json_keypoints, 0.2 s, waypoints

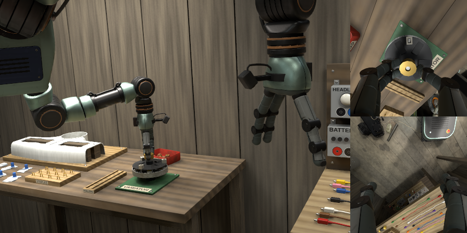R 447 -431 1121, 0 0 -100, 0 100 0, 126, tips 0 -75 146, 12 74 147, -12 74 147. L 463 361 902, 0 0 -100, -37 -93 0, 29, tips 0 24 145, 12 -23 147, -12 -22 147. Base. Camera 28 -981 1323, 37 91 -21, 92 -39 -7
{"right": {"points": [447.5, -431.2, 1240.9, 447.3, -504.1, 1120.8, 447.3, -358.0, 1121.0], "thumb": [0.0, -74.9, 145.6], "index": [11.5, 73.6, 146.7], "middle": [-11.5, 73.6, 146.7]}, "left": {"points": [463.0, 360.6, 1022.2, 454.3, 338.1, 902.1, 472.5, 383.6, 902.3], "thumb": [0.0, 24.0, 145.1], "index": [11.5, -22.5, 146.8], "middle": [-11.5, -21.8, 146.9]}, "base": [0.0, 0.0, 0.000]}

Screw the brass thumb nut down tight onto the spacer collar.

{"right": {"points": [447.2, -431.1, 1241.0, 447.1, -504.1, 1120.9, 447.1, -358.0, 1121.0]}, "left": {"points": [462.9, 360.3, 1022.2, 457.6, 346.2, 902.2, 469.0, 374.7, 902.3], "thumb": [0.0, 9.0, 139.6], "index": [11.5, -8.9, 141.9], "middle": [-11.5, -8.4, 142.1]}}
